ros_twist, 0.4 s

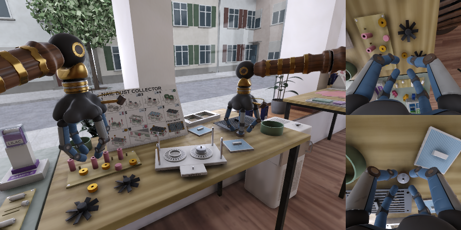R 500 -445 40, -1 0 -100, 77 64 0, 52, tips 0 -36 179, 36 0 179, 0 35 179, -36 0 179. L 516 222 136, -1 1 -100, -83 -56 0, 36, tips 0 27 179, 28 0 179, 0 -28 179, -28 0 179. Base. Camera 8 219 378, 83 -47 -31, -51 -86 -6

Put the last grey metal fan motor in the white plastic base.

right_twist: {linear: {x: -0.001, y: 0.000, z: -0.045}, angular: {x: -0.02, y: -0.01, z: 0.00}}
right_gripper: {position: 0.039}
right_thumb: {thumb_x: 0.000, thumb_y: 0.018, thumb_z: 0.001}
right_index: {index_x: -0.018, index_y: 0.000, index_z: 0.000}
right_middle: {middle_x: 0.000, middle_y: -0.017, middle_z: 0.000}
right_ring: {ring_x: 0.022, ring_y: 0.000, ring_z: 0.000}
left_twist: {linear: {x: 0.000, y: 0.000, z: 0.000}, angular: {x: 0.00, y: 0.00, z: 0.00}}
left_gripper: {position: 0.036}
left_thumb: {thumb_x: 0.000, thumb_y: 0.000, thumb_z: 0.000}
left_index: {index_x: 0.000, index_y: 0.000, index_z: 0.000}
left_middle: {middle_x: 0.000, middle_y: 0.000, middle_z: 0.000}
left_ring: {ring_x: 0.000, ring_y: 0.000, ring_z: 0.000}
cmd_vel: {linear: {x: 0.000, y: 0.000}, angular: {z: 0.000}}
